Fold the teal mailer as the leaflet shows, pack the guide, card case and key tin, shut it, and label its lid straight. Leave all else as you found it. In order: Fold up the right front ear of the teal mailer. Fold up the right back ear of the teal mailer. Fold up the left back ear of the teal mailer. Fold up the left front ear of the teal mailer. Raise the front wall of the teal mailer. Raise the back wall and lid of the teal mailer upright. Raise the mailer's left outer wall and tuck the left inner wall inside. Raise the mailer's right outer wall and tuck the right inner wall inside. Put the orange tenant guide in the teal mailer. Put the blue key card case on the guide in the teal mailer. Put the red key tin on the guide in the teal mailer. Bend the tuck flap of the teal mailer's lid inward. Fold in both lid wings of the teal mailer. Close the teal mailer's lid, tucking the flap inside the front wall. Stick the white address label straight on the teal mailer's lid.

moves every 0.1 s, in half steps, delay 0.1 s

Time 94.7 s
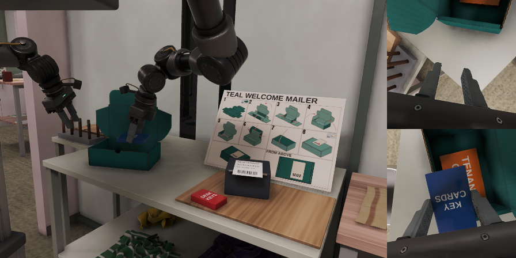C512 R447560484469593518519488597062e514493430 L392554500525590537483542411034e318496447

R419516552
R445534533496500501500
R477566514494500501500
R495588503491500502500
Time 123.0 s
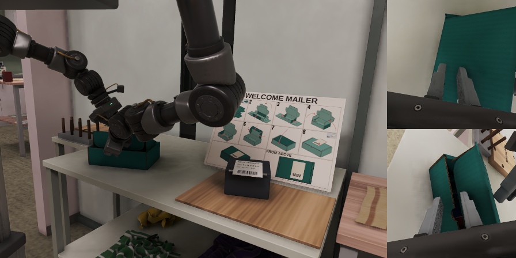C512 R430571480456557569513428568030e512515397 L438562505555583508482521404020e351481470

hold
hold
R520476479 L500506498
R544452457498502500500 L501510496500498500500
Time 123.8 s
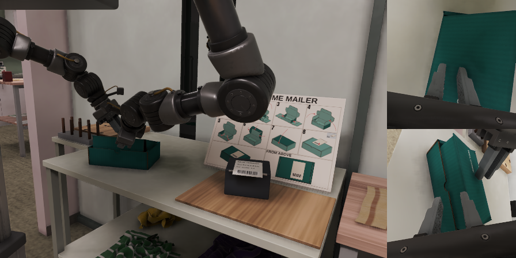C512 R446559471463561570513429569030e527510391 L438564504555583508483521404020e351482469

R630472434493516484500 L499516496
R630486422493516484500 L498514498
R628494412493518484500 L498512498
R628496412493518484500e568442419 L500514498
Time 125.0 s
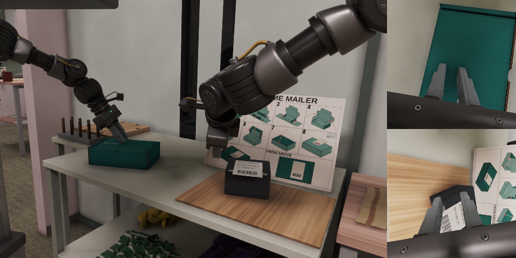C512 R520552424506575566517434574030e566473352 L438569504555583508483521404020e353484467

R586522441494512489500 L500514500
R555540465 L500516500
R525536488 L500516500500500502500
hold
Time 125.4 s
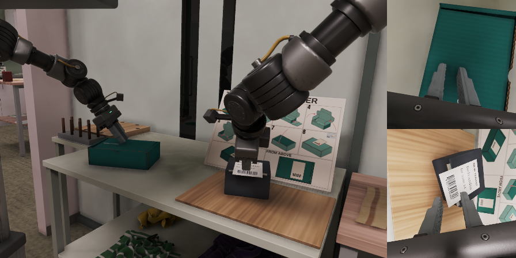C512 R535557413515576563518435574030e569464348 L438569504556583508483521404020e353484467

hold
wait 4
R501502504
hold
hold
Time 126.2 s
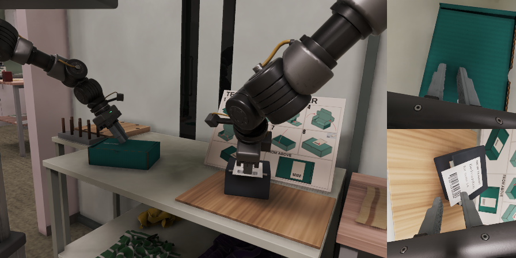C512 R535557413515576563518435574030e569464348 L438569504555583508483521404020e353484467

hold
R505522519 L500510500
R508542536 L500504500
R510550547 L500496500
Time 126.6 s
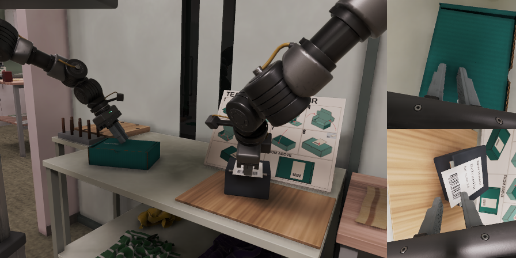C512 R536560415515576563518435574030e569465348 L438569504555583508483521404020e353484467

R507542540 L498486500
R505520527 L491466502500500502500
R503500515 L480450507497498506500
R501486508 L466458510493498515500
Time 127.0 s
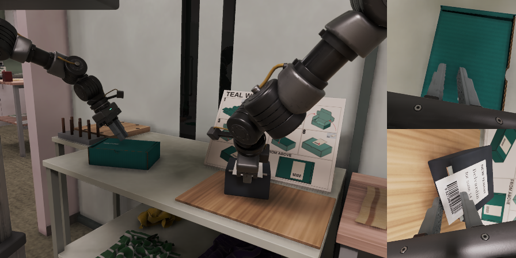C512 R537567422515576563518436574030e567471351 L437565504554584508482520404020e351483468

R499484506 L455480514488498522500
R500484502 L450496515485498526500
R500486498 L457502514485498524500
L470502509
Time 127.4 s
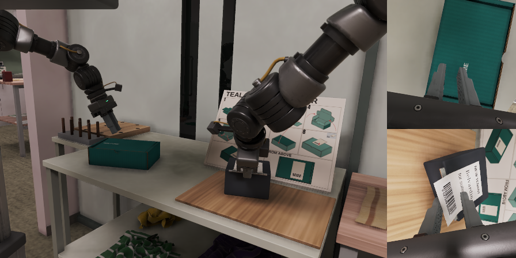C512 R537564423515577563518436574030e568469352 L429561506542591502482510402020e352476472

R499496496 L487500502497500508500
hold
hold
hold
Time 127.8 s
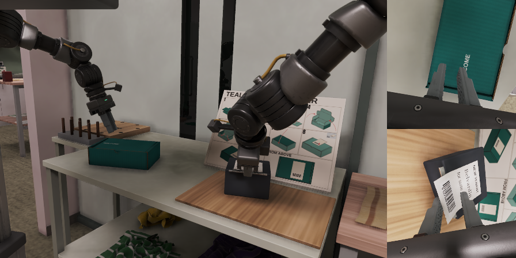C512 R537563422515577563518436574030e568468352 L426561507537593499482507402020e354474474

hold
hold
R498500498
hold
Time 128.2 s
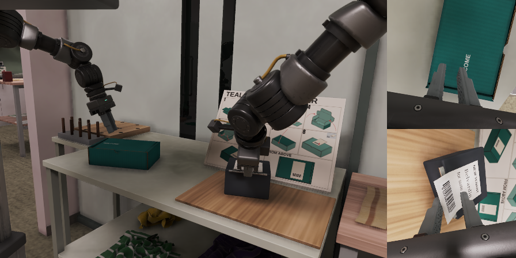C512 R537563422515577563518436574030e568468352 L426561507537593499482507402020e354474474

R498500498
hold
hold
R500500500500500500470
hold
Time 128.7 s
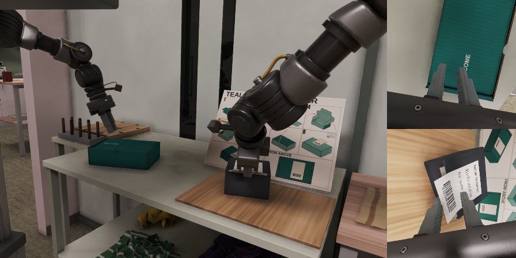C512 R537563422515577563518436574030e568468351 L426561507537593499482507402020e354474474

hold
hold
hold
hold
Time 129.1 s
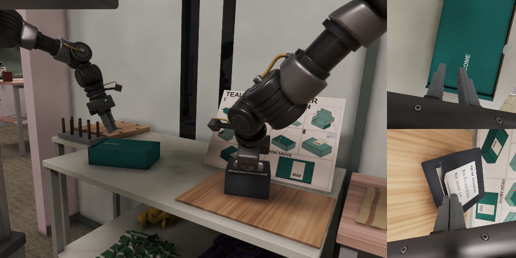C512 R537562423515576563518435574000e568468351 L426561507537593499482507402020e354474474

R499504496
R498500498
R501488504 L500500500
R504470513
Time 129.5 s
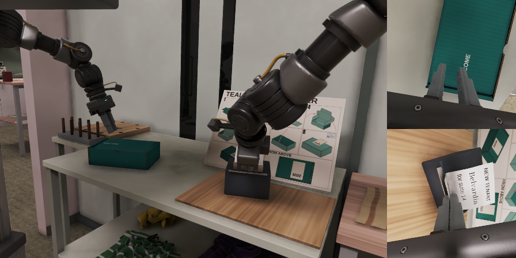C512 R537562423515576563518435574000e568468351 L426561507537593499482507402020e354474474

R505450525
R506440534
R507436538
R508436534
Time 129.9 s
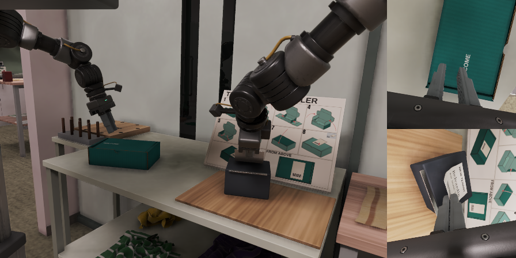C512 R538552428515576563518436574000e571462353 L426561507537593499482507402020e354474474

R503430529 L498500500
R494418519 L500500500
R469430527502500500500
R430460550506498499500
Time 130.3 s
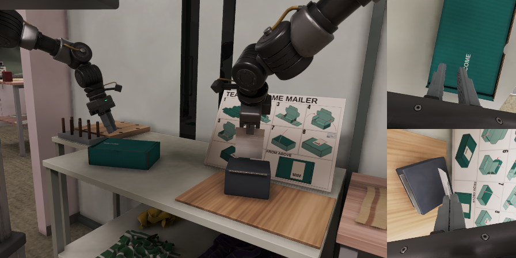C512 R538538433515577563518436574000e574452355 L426561507537593499482507402020e354474474

R397494573509498498500e461632534
R385506585511498498500e432674536 L500500500
R380510586511498498500e397698532
R383512584513498498500e354710522
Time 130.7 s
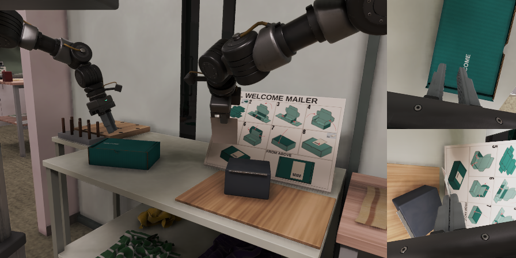C512 R520536446515573567516431571000e568470361 L426561507537593499482507402020e354474474

R384512580511498498500
R388512579511498496500
R385514581511498496500
R387514583511500496500
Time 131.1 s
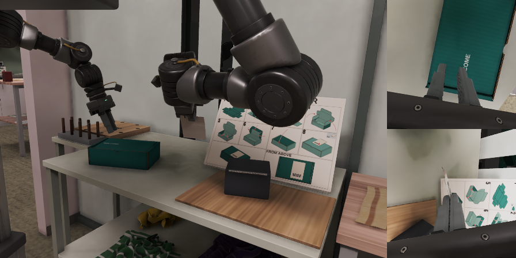C512 R497538462514568572514427566000e537507367 L426561507537593500482507402020e354474474

R387514585511500496500e356554573
R387512583511498496500e381532574
R385512583513498498500e393518572
R385512581511498498500e396510566
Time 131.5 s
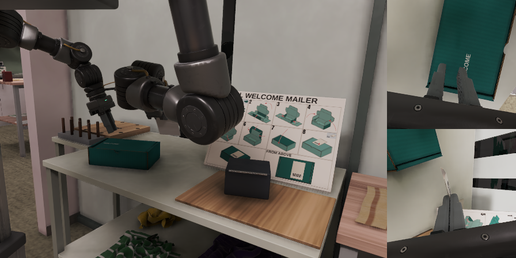C512 R475541478515562577512422561000e508520380 L426561507537593499482507402020e354474474

R385518572511498498500e402502559
R388528559e408496546
R399540538
R418540524502500500500
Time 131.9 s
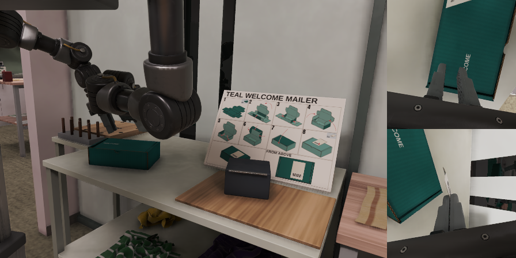C512 R453545492515558580510418557000e488521392 L426561507537593499482507402020e354474474

R448532509
R475516502
R496506499
hold
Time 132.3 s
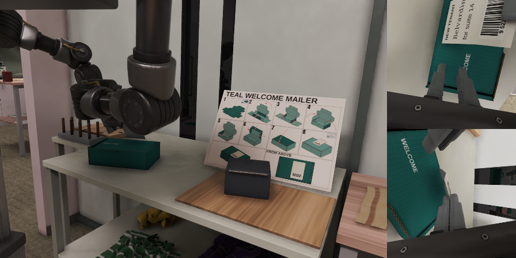C512 R444550494516557581510418556000e478520394 L426561507537593499482507402020e354474474

hold
hold
hold
hold
R500498498
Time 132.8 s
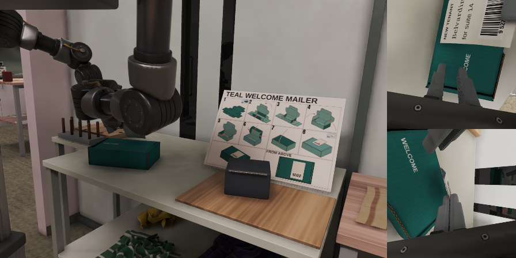C512 R444550494515557581510418556000e478520394 L426561507537593499482507402020e354474474

hold
hold
hold
R500512500
R500524498
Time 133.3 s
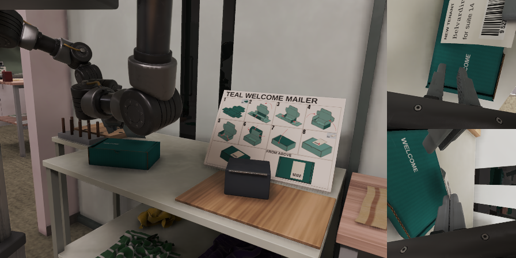C512 R444550494515557581510418556000e478520394 L426561507537593499482507402020e354474474

R498534489
R496534479 L509498498
R495540473 L544494492
R495542473 L586492485
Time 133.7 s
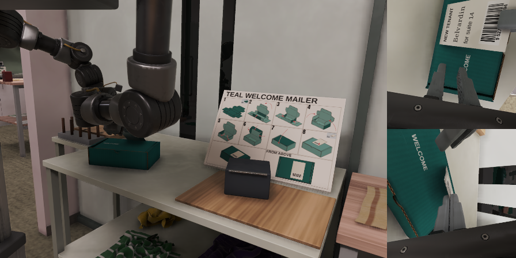C512 R444556491515557581510418556000e478521392 L427561507537593499482507402020e355474474

R498546477 L607502481
R501544484 L597518481
R501536492 L563538487
R499526496 L527550495
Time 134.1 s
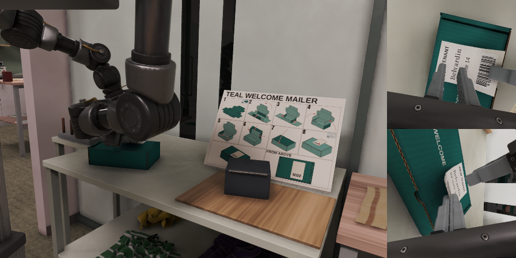C512 R443565487515557581510418556000e478522388 L445563504537593499482506402020e371474472

R496514499 L502546500
L498530500
hold
hold
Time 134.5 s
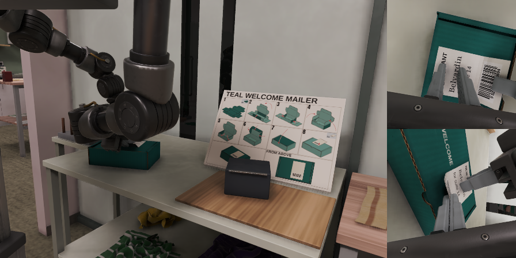C512 R443567487515557581510418556000e477522387 L447569503538593499482507402020e380477468

hold
R500500500500500500513
hold
hold
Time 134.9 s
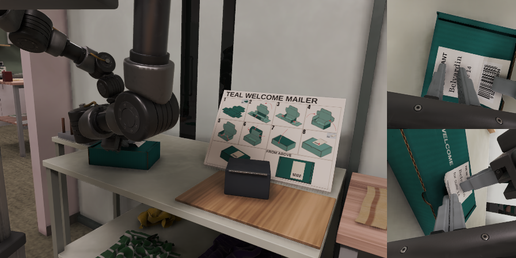C512 R443567487515557581510418556006e477522388 L447569503537593499482507402020e379477468

R500500498
R500496498
R500490498
R499480486
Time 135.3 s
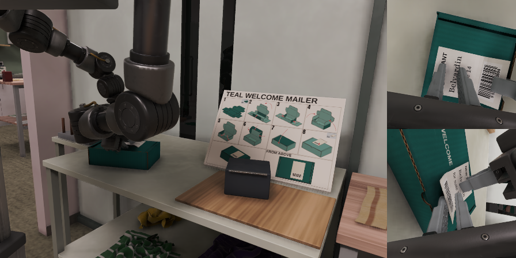C512 R443567487515557581510418556013e477522388 L447569503537593499482506402020e380477468

R496468467
R491460448
R489456439
R505460440500500500500 L502500498
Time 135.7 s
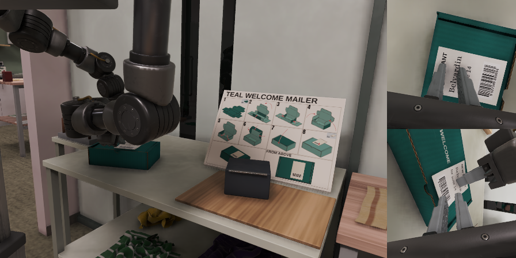C512 R442561480515557581510418556013e478523384 L447569503537593499482507402020e380477468

R535464443e528508448 L504484499
R566472449e548508440 L503474486500498500500
R588480455 L498472465e443500514
R577486467 L487486439
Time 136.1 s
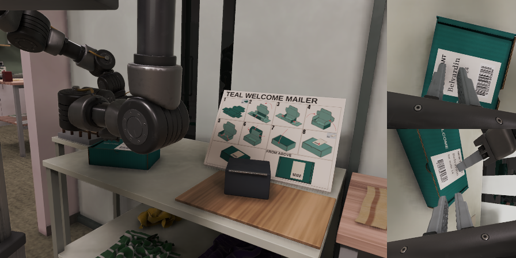C512 R449554469515558580510418557013e482524374 L447566502537593500483507402020e377477469

R544492484 L484500422
L486514434
L493524462
L496526489
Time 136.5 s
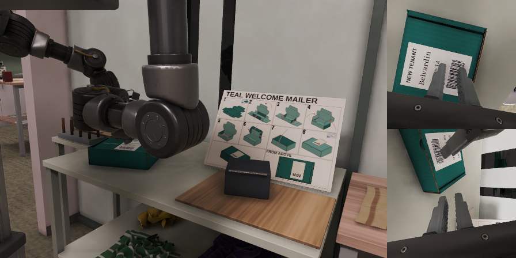C512 R457553466515557581510418556013e491524369 L445567489537593500483507402020e365482469

R502500500 L502522498
L504514501
hold
hold
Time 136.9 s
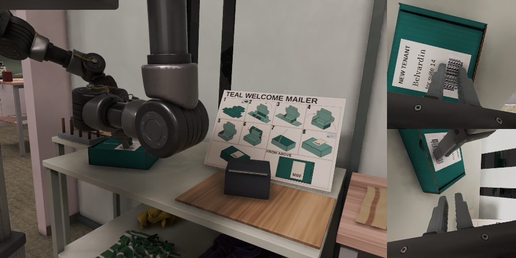C512 R457553466515557581510418556013e491524369 L445570489537593500483507402020e366483468

hold
hold
hold
hold
hold
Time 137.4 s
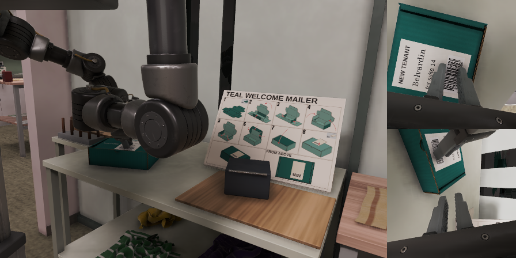C512 R457553466515557581510418556013e491524369 L445570489537593500483507402020e366483468

R502502502
hold
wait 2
R514486499500500500540 L492466501500500500540
R527472495500500500540e508500481 L477426502500500500540
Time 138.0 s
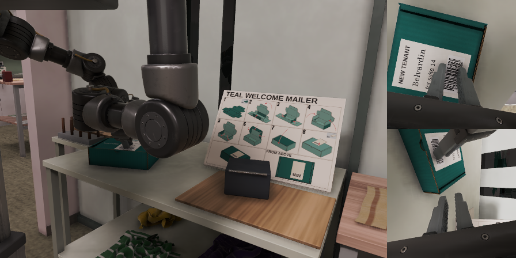C512 R457553466515557581510418556013e491524369 L445570489537593500483506402020e365482468

R542458493500500500540e508498469 L452400507502500498540
R545454490500500500540e509498471 L428408505500500498540
R545452490500500500540e509498473 L411418506500500500534
R540456491500500500531e501498474 L409424508
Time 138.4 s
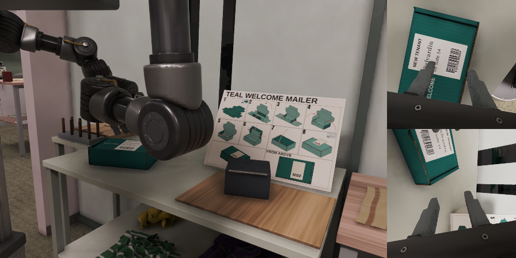C512 R464546465515557581510418556049e493524365 L437555489538593500483507402060e353477472

R536464494e498498479 L421436508
R531472498 L438448507
R519484497 L463470503
hold
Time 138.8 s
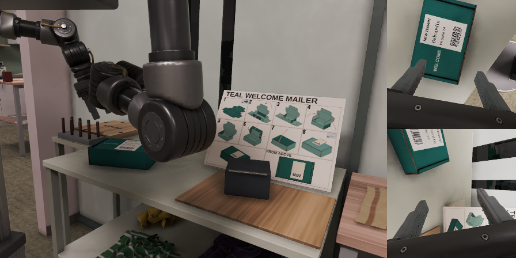C512 R471539464515558580510418557080e494523361 L422542491538593500483507402080e338470474

hold
hold
R500500500
hold
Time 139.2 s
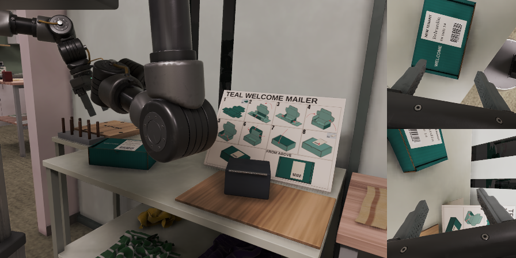C512 R472538463515557581510418557080e494523361 L420541491537593500483507402080e336469474

hold
hold
hold
hold
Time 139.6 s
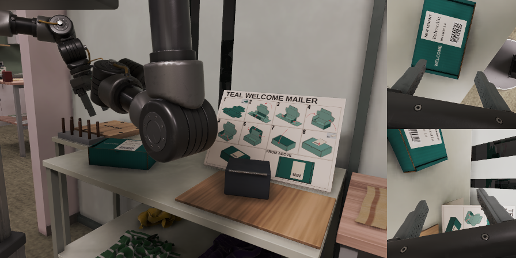C512 R472538463515557581510418556080e494523361 L420541491537593500483507402080e336469474

hold
hold
hold
hold
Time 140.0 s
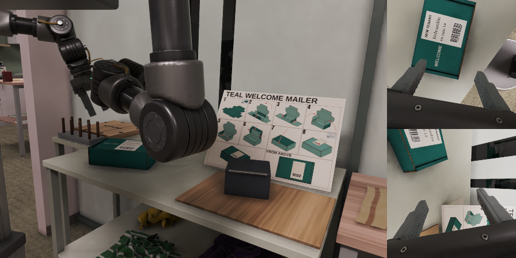C512 R472538463515557581510418556080e494523361 L420541491537593500483507402080e336469474

done
